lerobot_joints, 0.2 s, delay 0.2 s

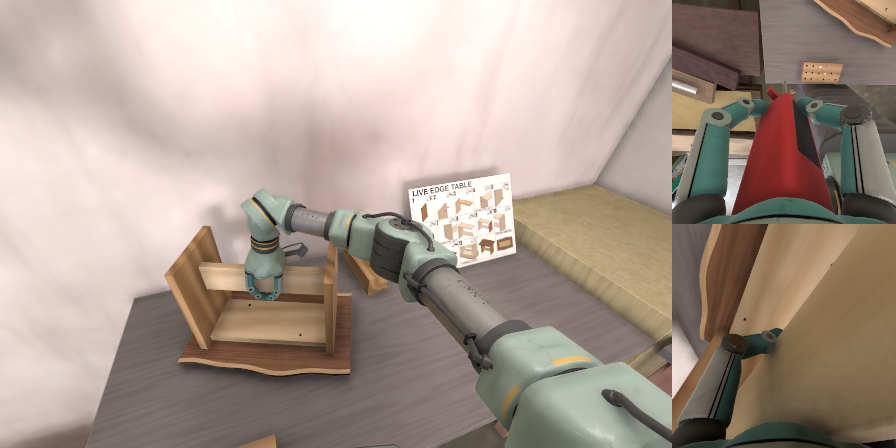R joints 79 9 -81 61 -131 104 41, 598 -11 1014, -2 12 -99, -93 37 6, 0, tips 0 -7 145, 5 2 145, -5 2 145. L joints 143 52 -108 108 -102 132 -53, 379 289 1361, 2 1 -100, 51 -86 0, 39, tips 0 24 145, 20 -17 146, -31 -10 146. Torso joints 497. Base. Head -19 35. Camera 113 -26 1549, 77 -26 -58, -32 -95 0
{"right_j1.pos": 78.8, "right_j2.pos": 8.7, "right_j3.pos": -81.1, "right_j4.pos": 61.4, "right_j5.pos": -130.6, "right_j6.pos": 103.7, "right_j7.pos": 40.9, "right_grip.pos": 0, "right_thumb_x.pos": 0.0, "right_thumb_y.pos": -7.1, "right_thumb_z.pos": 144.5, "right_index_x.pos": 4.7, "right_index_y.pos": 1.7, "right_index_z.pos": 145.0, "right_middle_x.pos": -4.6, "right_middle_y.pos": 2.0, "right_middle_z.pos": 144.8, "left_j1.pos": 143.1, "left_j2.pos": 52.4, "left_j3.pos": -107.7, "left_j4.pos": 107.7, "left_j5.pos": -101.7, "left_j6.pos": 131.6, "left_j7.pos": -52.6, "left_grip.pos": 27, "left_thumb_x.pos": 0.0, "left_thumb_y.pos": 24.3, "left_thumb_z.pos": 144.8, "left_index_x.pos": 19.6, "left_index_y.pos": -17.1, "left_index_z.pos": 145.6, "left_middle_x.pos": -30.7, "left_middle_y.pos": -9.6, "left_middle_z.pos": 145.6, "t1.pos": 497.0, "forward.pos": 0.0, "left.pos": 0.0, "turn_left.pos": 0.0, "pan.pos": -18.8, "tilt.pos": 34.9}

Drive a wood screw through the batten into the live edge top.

{"right_j1.pos": 81.6, "right_j2.pos": 6.7, "right_j3.pos": -84.8, "right_j4.pos": 61.6, "right_j5.pos": -133.1, "right_j6.pos": 108.1, "right_j7.pos": 42.1, "right_grip.pos": 34, "right_thumb_x.pos": 0.0, "right_thumb_y.pos": 23.5, "right_thumb_z.pos": 120.4, "right_index_x.pos": -32.5, "right_index_y.pos": -19.0, "right_index_z.pos": 102.9, "right_middle_x.pos": 31.2, "right_middle_y.pos": -18.5, "right_middle_z.pos": 104.0, "left_j1.pos": 143.4, "left_j2.pos": 52.4, "left_j3.pos": -107.4, "left_j4.pos": 108.2, "left_j5.pos": -101.5, "left_j6.pos": 131.8, "left_j7.pos": -52.1, "left_grip.pos": 17, "left_thumb_x.pos": -1.0, "left_thumb_y.pos": -7.7, "left_thumb_z.pos": 124.8, "left_index_x.pos": -17.7, "left_index_y.pos": 6.6, "left_index_z.pos": 114.5, "left_middle_x.pos": 17.0, "left_middle_y.pos": 11.7, "left_middle_z.pos": 111.6, "t1.pos": 497.3, "forward.pos": 0.0, "left.pos": 0.0, "turn_left.pos": 0.0, "pan.pos": -18.8, "tilt.pos": 34.9}
